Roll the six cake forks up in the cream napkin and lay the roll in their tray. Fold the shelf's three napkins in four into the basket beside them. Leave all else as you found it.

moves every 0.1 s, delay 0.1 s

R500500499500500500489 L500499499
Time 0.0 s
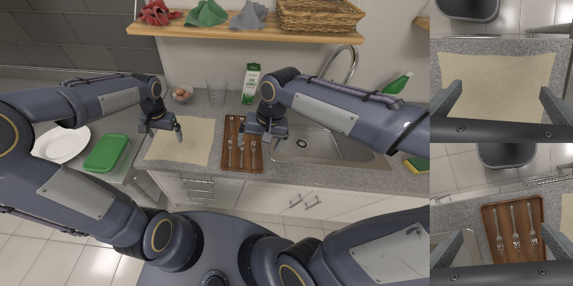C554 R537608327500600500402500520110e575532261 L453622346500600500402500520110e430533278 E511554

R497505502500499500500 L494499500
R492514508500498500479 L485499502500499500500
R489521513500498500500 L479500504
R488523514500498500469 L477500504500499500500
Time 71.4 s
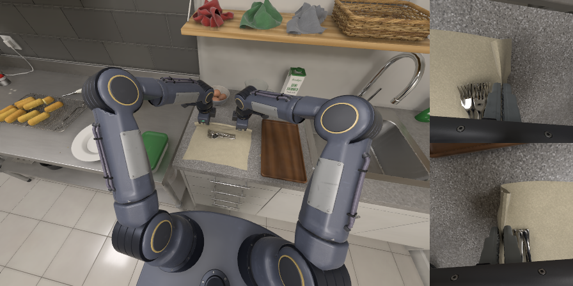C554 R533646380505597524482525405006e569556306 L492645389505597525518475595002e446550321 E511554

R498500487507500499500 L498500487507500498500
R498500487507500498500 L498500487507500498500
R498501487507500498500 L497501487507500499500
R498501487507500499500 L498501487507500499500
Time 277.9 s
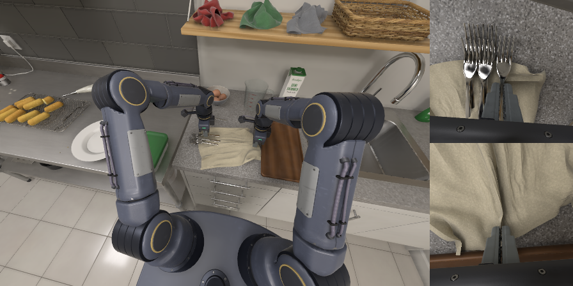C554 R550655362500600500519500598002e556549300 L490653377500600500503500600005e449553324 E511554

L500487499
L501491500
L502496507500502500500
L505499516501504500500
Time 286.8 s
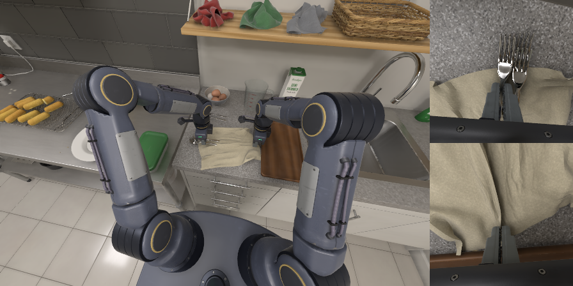C554 R550655362500600500519500598002e556549300 L487655365500600500509500600005e445549319 E511554

L495498499
hold
L499499499
hold
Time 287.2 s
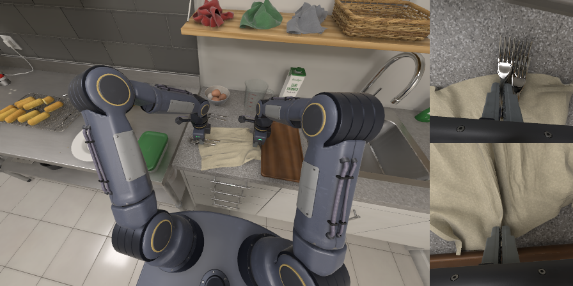C554 R550655362500600500519500598002e556549300 L485654365500600500509500600005e444548318 E511554

hold
L500493499
L500487499
L501485499
L501487499
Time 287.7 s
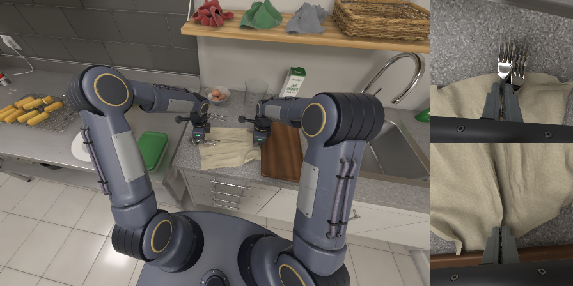C554 R550655362500600500519500598002e556549300 L485652366500600500509500600005e444547317 E511554

L500490499
L500493500
L502496505500501500500
L505498513500502500500
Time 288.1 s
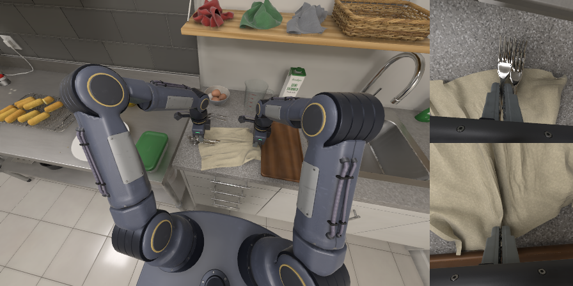C554 R550655362500600500519500598002e556549300 L485648366500600500509500600005e443546315 E511554

L508500523500502500500
L512501534500502500500
L514501542500503500500
L516501547501503500500
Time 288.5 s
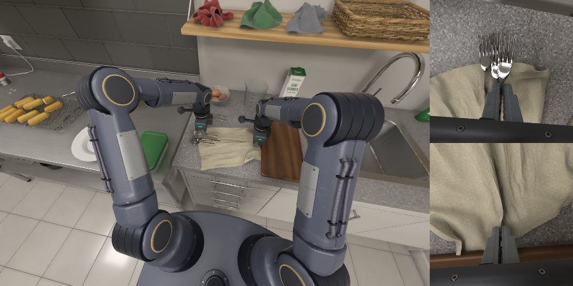C554 R550655362500600500519500598002e556549300 L489648375500600500512500599005e446551321 E511554

L517501548501502500500
L517501548501502500500
L515501545501502500500
L513502538501502500500
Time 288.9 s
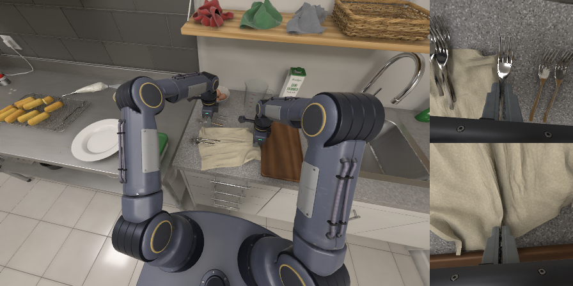C554 R550655362500600500519500598002e556548300 L495648396500600499515501599005e456564333 E511554

L510502527501503500500
L507502518
L503503509501501500500
L500505502
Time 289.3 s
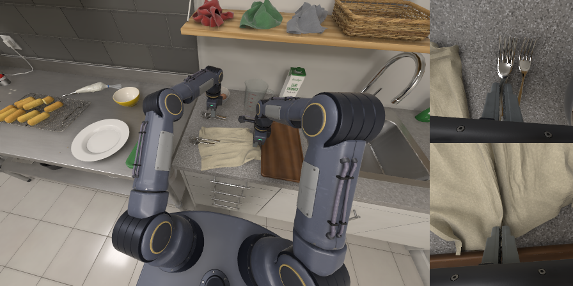C554 R550655362500600500519500598002e556548299 L500650409500600500519500598005e464577340 E511554

L499506499
L499507499
L500509499
L500509499
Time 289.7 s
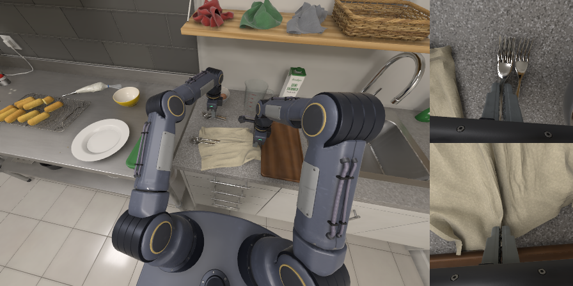C554 R550655362500600500519500598002e556548299 L500652410500600500519500598005e465578341 E511554

L500505499
L500501499
hold
hold
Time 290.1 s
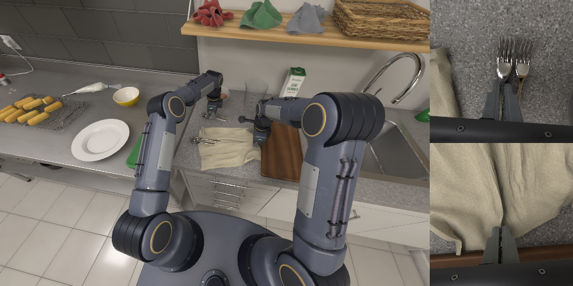C554 R550655362500600500519500598002e556548299 L500655410500600500519500598005e465580341 E511554

hold
L500499498500500500510
L500499498500500500509
hold
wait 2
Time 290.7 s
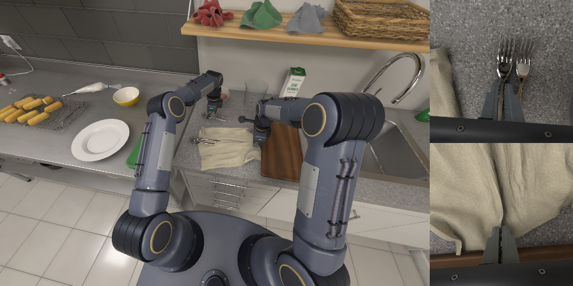C554 R550655362500600500519500598002e556548299 L500655410500600500519500598014e464579341 E511554

hold
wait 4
L500489499
L500480499
L500479499
